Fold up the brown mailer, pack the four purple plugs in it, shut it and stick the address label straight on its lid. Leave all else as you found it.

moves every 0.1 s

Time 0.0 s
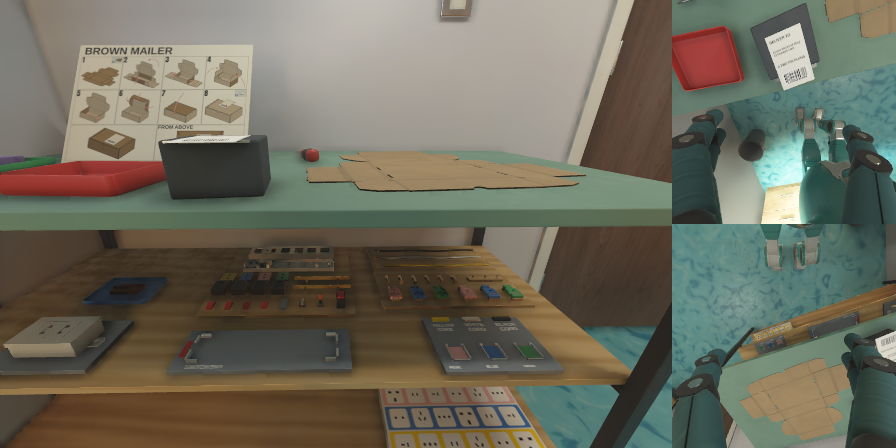C522 R535452289500600501403500525126t500425646i512574647m488574647e602414261 L454464320501600501597500475126t500575645i512426647m488426647e391430289 E515522

hold
R500497500e500503504 L500497500
R500491499e500506511 L500491499e500500505
R500484499e499503514 L501484499e501498508
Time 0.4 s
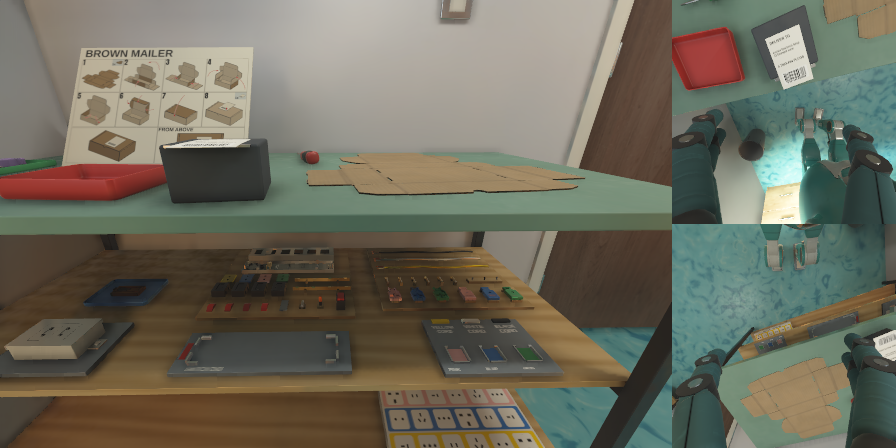C522 R535452288500600501403499525126t500425646i512574647m488574647e602417263 L454463320501600501597500475126t500575645i512426647m488426647e391432290 E515522

R500478500501500500500e497498513 L500479500500500500500e502492507
R499473499501500499500e494494511 L500473500501500500500e503488506
R499475499e494490507 L500474499e502487504
R500479500e496488504 L500479499e502486502
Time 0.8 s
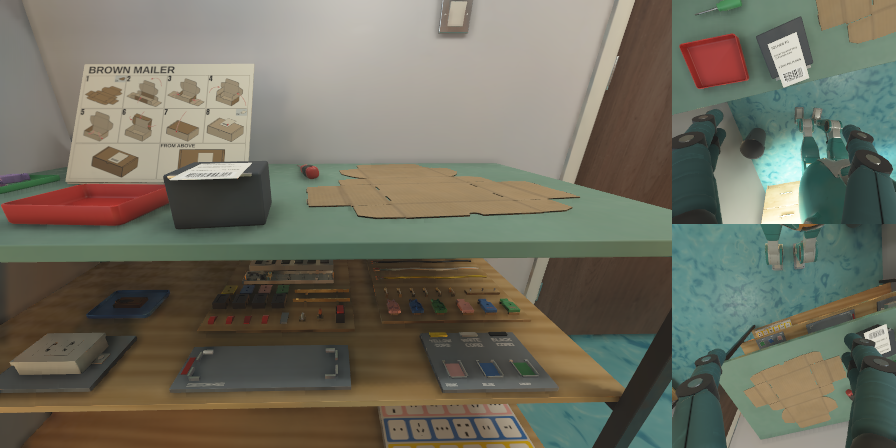C522 R534450287500600502403500525126t500425646i512574647m488574647e600423267 L454461318501600502597500475126t500575645i512426647m488426647e392436291 E515522

R500481500e497488502 L500481500500500500500e501486501
R500482499e498488501 L500482500e501486501
R500481499e498487501 L500481500e501485501
R500479500501500500500e497485500 L500479500e502483500
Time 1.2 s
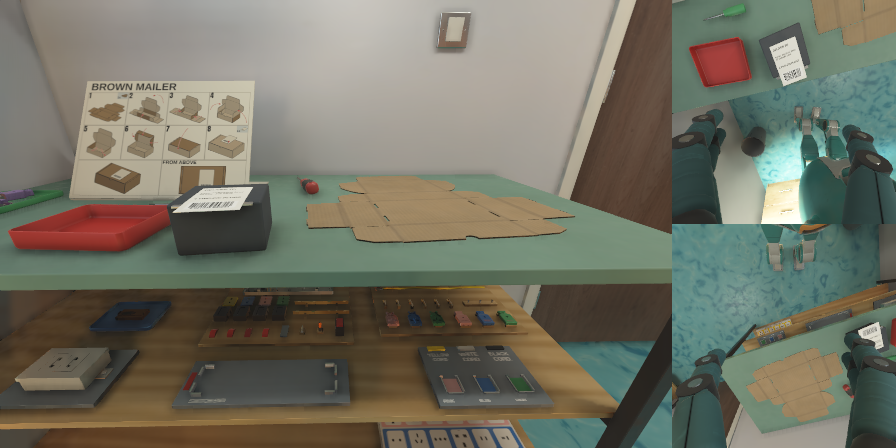C522 R534450285500600502403500525126t500425646i512574647m488574647e598428266 L453462317501600502597500475126t500575645i512426647m488426647e392439290 E515522

R500481500e497486499 L500481500e502484500
R500483501e497488499 L500484500e502488501
R500487502499500500500e498488497 L501488501499500500500e502490501
R501496503498500500500e501492496 L501496502e501493500
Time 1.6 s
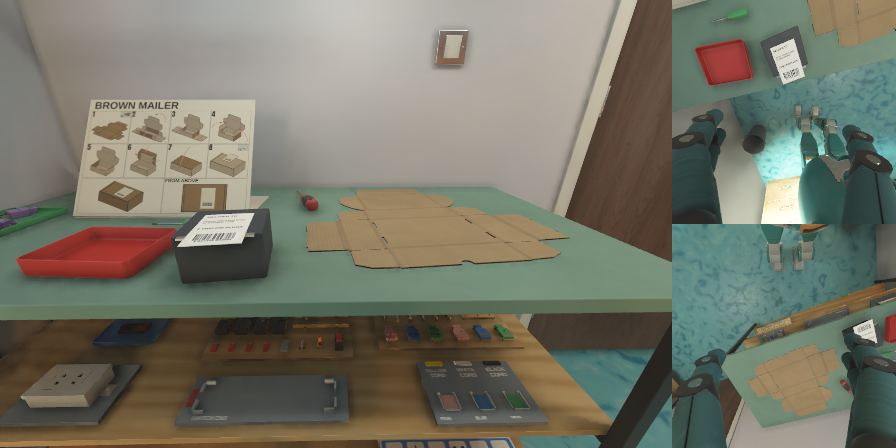C522 R534454285500600502403500526126t500425646i512574647m488574647e597432264 L453466316501600501597500475126t500575645i512426647m488426647e393443289 E515522

R501502502 L500502502499500500500
R500502501
hold
hold
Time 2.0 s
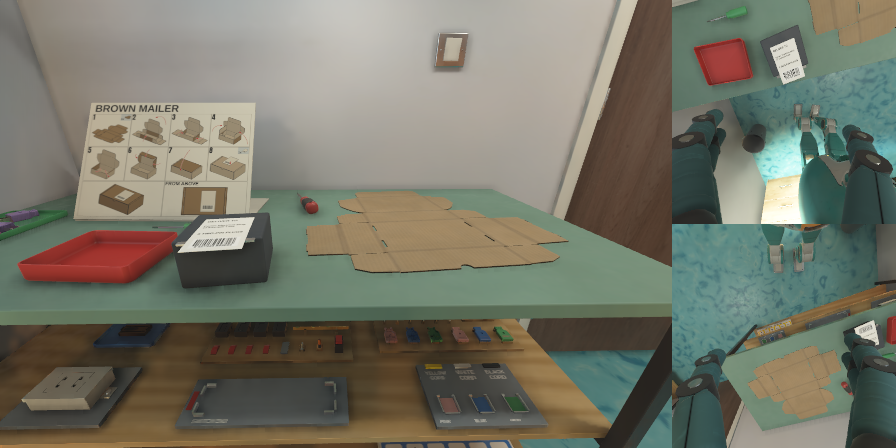C522 R534456285500600501403500525126t500425646i512574647m488574647e597432264 L453467316501600501597499475126t500575645i512426647m488426647e393444289 E515522

hold
E508498
E532494
E564487
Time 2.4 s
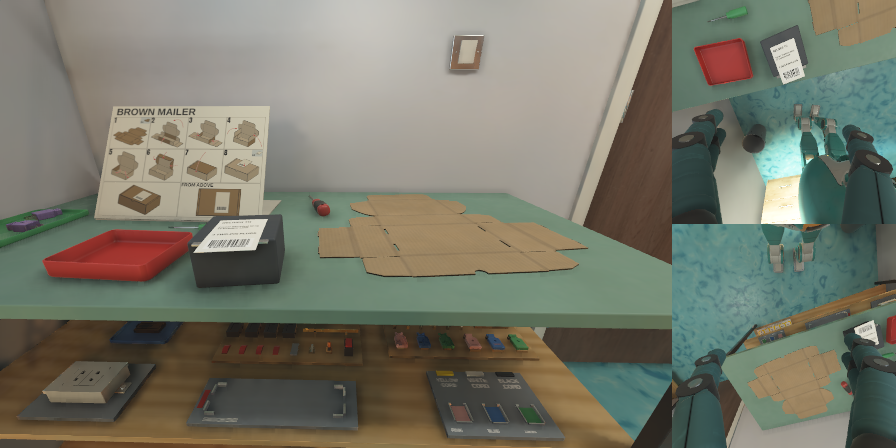C521 R536456284500600501404500529126t500425646i512574647m488574647e598432260 L457467318501600501596499471126t500575645i512426647m488426647e395444294 E518521

E590482
E599480
E587483
E557489
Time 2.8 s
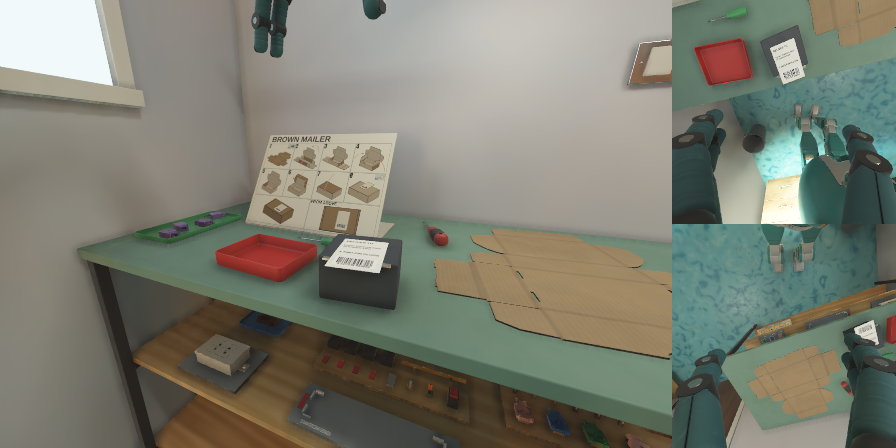C516 R558458265500600501425500566126t500425646i512574647m488574647e604435217 L500469329501600500575499434126t500575645i512426647m488426647e434446332 E542516

hold
hold
hold
hold
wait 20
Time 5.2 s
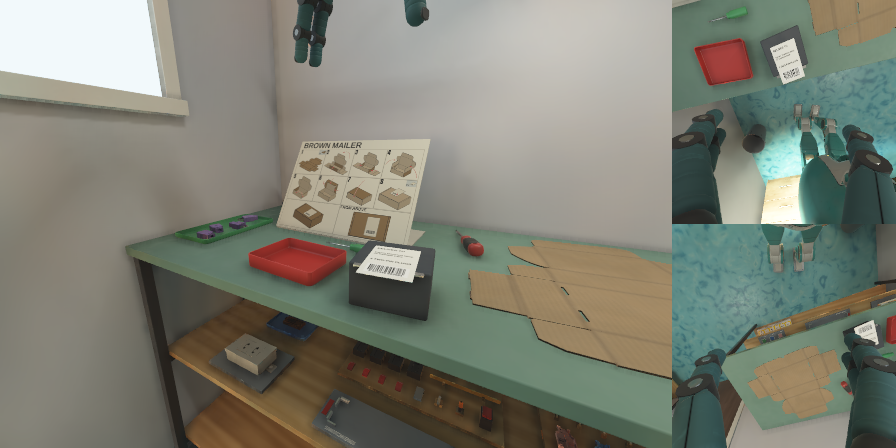C516 R560458261500600501430500571126t500425646i512574647m488574647e604435211 L506470329501600500571499429126t500575645i512426647m488426647e441447336 E546515

R510519501501500501500t500503500i500497500m500497500e508504486 L500499500t500497500i500503500m500503500
R520539501501500502500t500512500i500489500m500489500e514504473 L500497500t500488500i500512500m500512500
R525546500501500502500i500488500m500488500e515504467 Lt500488500i500512500m500512500
R525546501502500502500t500510499i500489499m500489499e514513475 Lt500490500i500511500m500511500
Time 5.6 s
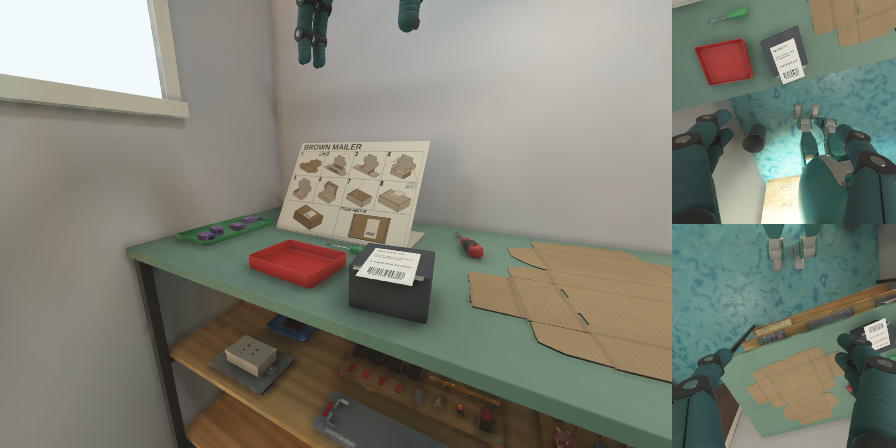C516 R567473262498600501430498571112t500435646i512564647m488564647e608438202 L506470329501600500571500429111t500565646i512436647m488436647e440447336 E546515

R523543502502500502500t500507499i500490499m500490499e514521482 L500499500t500493500i500511500m500511500
R523546501501500502500t500506500i500489500m500489500e513526486 Lt500494500i500511500m500511500
R523545501502500501500t500506500i500488500m500488500 Lt500494500i500511500m500511500
R523542502503500501500t500506500i500487497m500487497 Lt500494500i500511499m500511499
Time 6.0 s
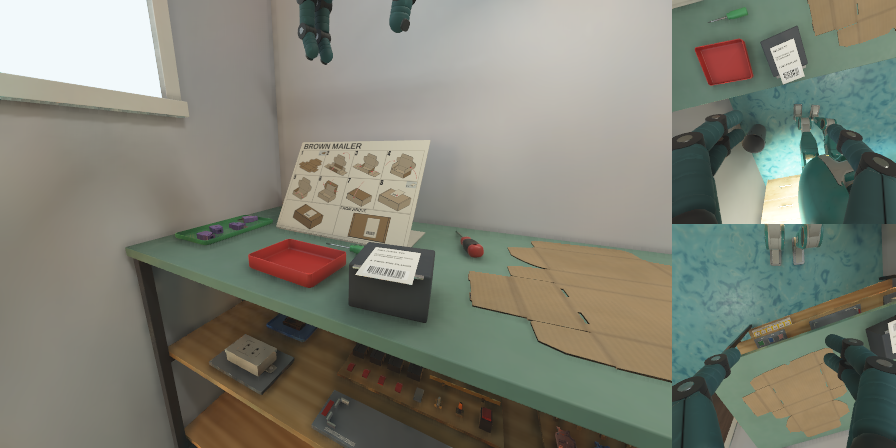C516 R577492263496600505430494571091t500443646i512551647m488551647e614448194 L506470329501600500571499429091t500557646i512449647m488449647e440447336 E546515

R523547501501500502500t500508500i500488493m500488493 Lt500493499i500511494m500511494
R522542501501500502500t500508500i500487486m500487486 Lt500492499i500512489m500512489
R514525501t500509499i500488487m500488487 Lt500491498i500513485m500513485
R504508500t500509495i500490491m500490491 Lt500491495i500511489m500511489
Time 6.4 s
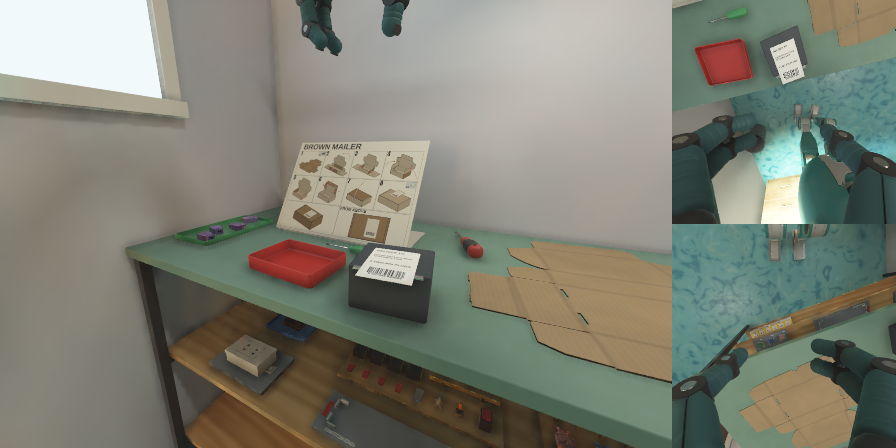C516 R586509263493600506430491571064t500452645i512533634m488533634e617458190 L506470329501600500571500429065t500548645i512465636m488465636e440447336 E546515

Rt500509491i500496496m500496496 Lt500491492i500503494m500503494
Rt500510488i500498499m500498499 Lt500490489i500503499m500503499
Rt500512488i500499500m500499500 Lt500488489i500502500m500502500
Rt500509497i500498500m500498500 Lt500491495i500503499m500503499
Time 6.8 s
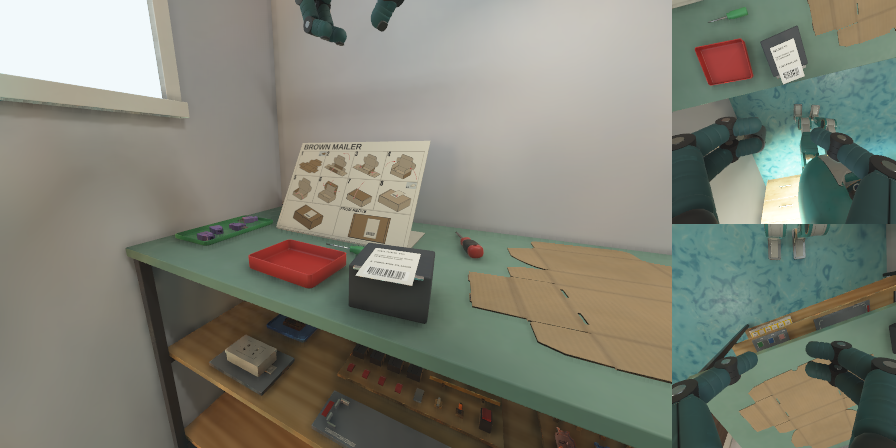C516 R586509263493600506430491571046t500466633i512529630m488529630e617458190 L506470329501600500571499429046t500534634i512471631m488471631e440447336 E546515

Rt500506503i500492498m500492498 Lt500494501i500508497m500508497
Rt500496502i500499500m500499500 Lt500504502i500501500m500501500
Rt500499496i500502500m500502500 L501501499499501500500t500501497i500498501m500498501
Rt500500495i500504501m500504501 L502503496497501499500t500500496
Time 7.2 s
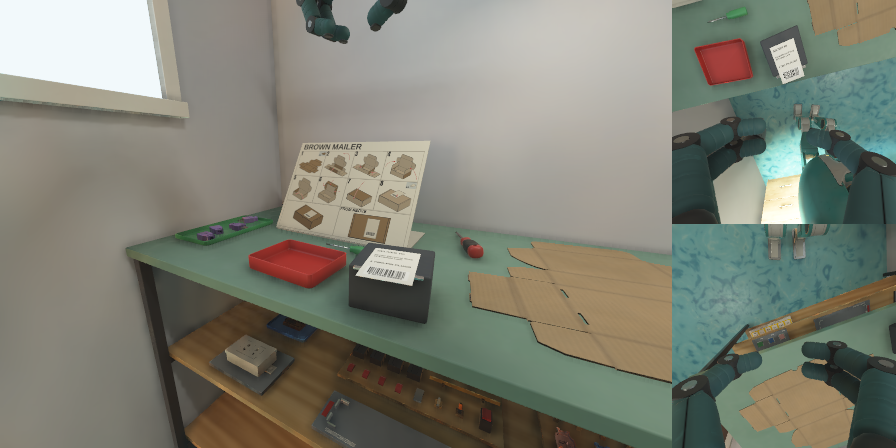C516 R586509263493600506430491571041t500468633i512526630m488526630e617458190 L506470329501600500570499429040t500532632i512474630m488474630e441447336 E546515

Rt500502497 L504506493495502499500t500500498i500499500m500499500
Rt500500499 L505508490493503498500t500500499i500499500m500499500
Rt500501499 L507510486490504497500t500499499
Rt500501500 L509512482487504496500
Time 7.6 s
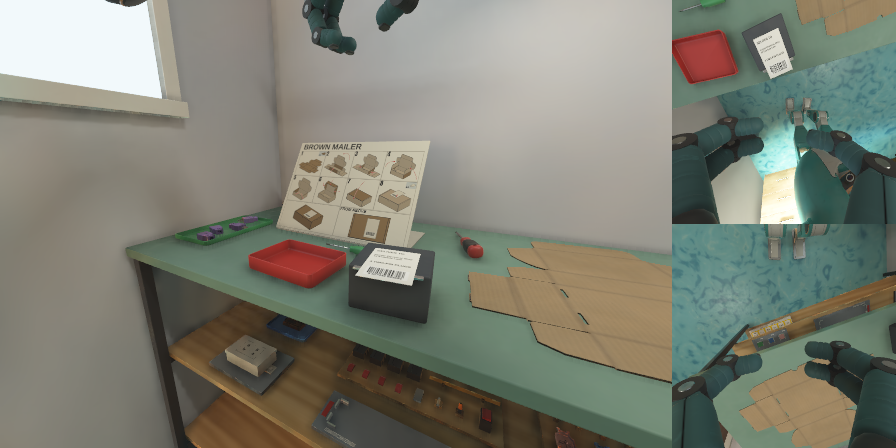C516 R586509263493600506430491571041t500470629i512528630m488528630e617458190 L509474324504599489567489426041t500531630i512472630m488472630e440449337 E546515

L510513478485504495500
L511512475482504495500t500499500
L511511472479504494500
L513509470477503493500
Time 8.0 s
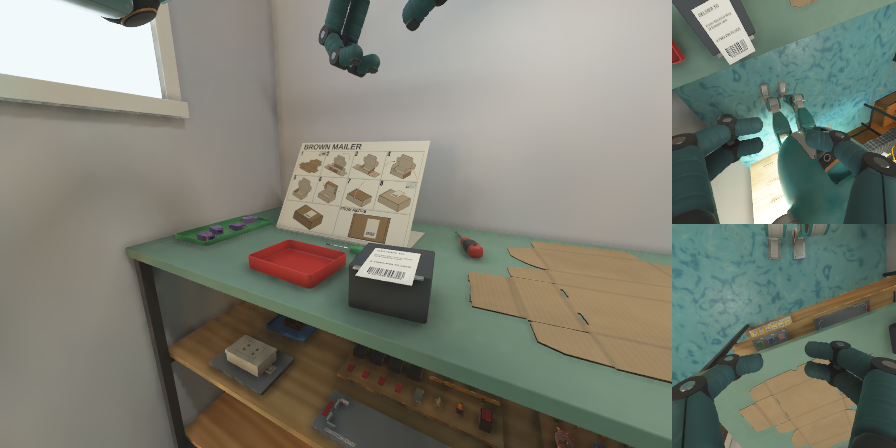C516 R586509263493600506430491571040t500471630i512528630m488528630e617458190 L514479313510592463560465428040t500529629i512472630m488472630e440454338 E546515

L513505468475501492500
L514501468473499491500
L516496470471496491500
L518492474469493491500
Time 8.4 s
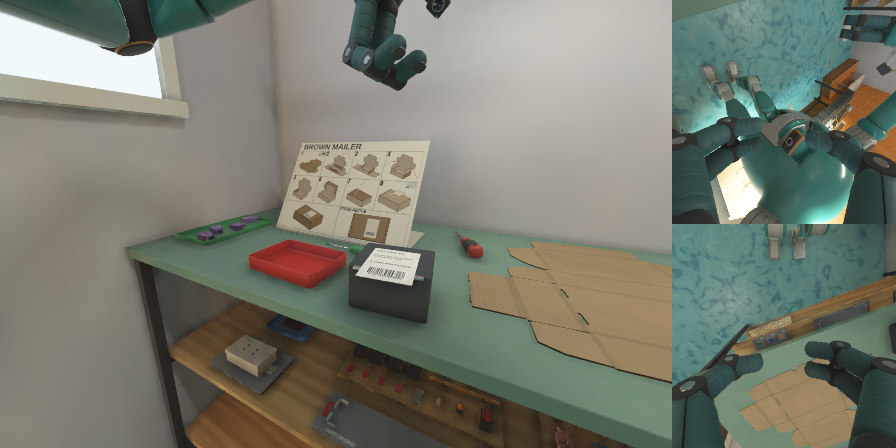C516 R586509263493600506430491571040t500471630i512528630m488528630e617458190 L520479300519573434554436445040t500529629i512472630m488472630e438462339 E546515

L520488480467490491500e489518499
L522485488466487492500
L524484498466483494500
L525486510466479496500e487521497
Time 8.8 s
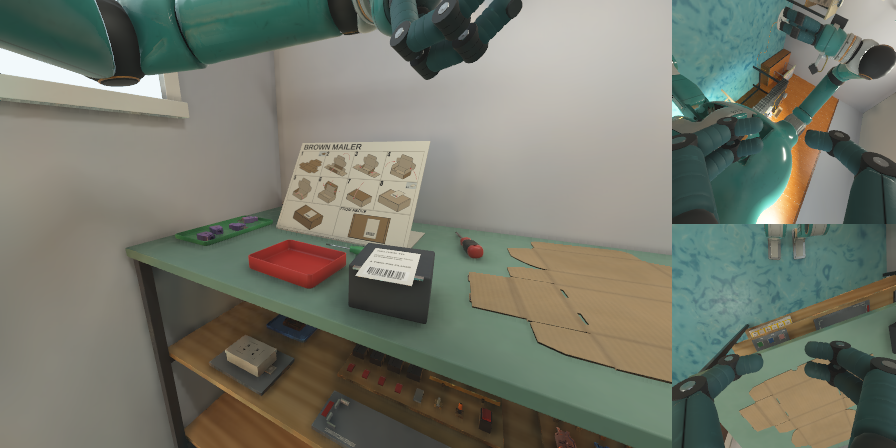C516 R586509263493600506430491571040t500471630i512528630m488528630e617458190 L531472292542524413549413500040t500529629i512472630m488472630e433471338 E546515

L526490522466476499500e484519495
L527498534466473503500e483520494
L527508545466470507500e483520493
R500502500500500500500 L526521553466469512500e484521493
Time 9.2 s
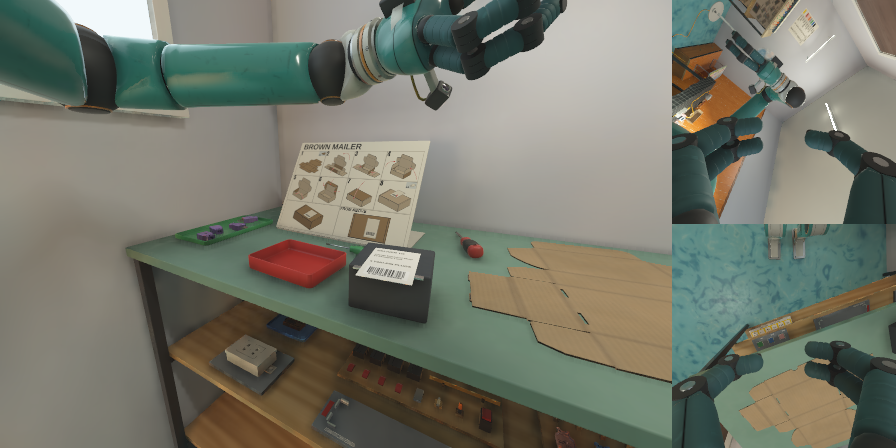C516 R586509263493600506430491571040t500471630i512528630m488528630e617458190 L542468304570488430541426553040t500529629i512472630m488472630e426479336 E546515

L523528555466470516500e488518493
L522535550464474519500e493517495
L523537540462478522500e502514499
L526535528460483523500e511512502
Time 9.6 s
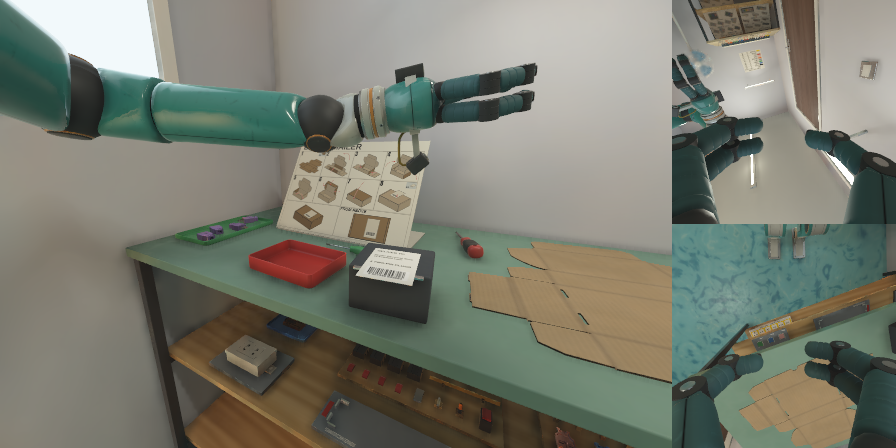C516 R586509263494600506430491571040t500471630i512528630m488528630e617458190 L554483330597486479519483597040t500529629i512472630m488472630e424486334 E546515

L529528514458487522500
L532522500458491522500
L533519488459493523500
L531516480462494523500
